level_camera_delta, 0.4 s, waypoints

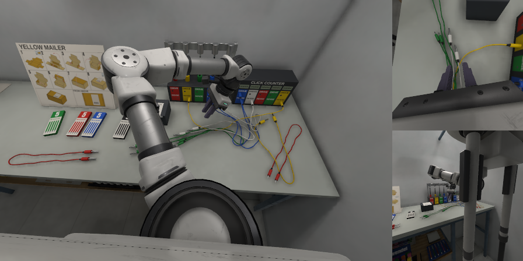R 44 480 444, -47 87 -13, -26 0 96, 24. Base. Head 4 54. Camera 584, 0 81 59, 100 0 0

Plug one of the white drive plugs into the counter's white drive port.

R538568506500506500489 E499500
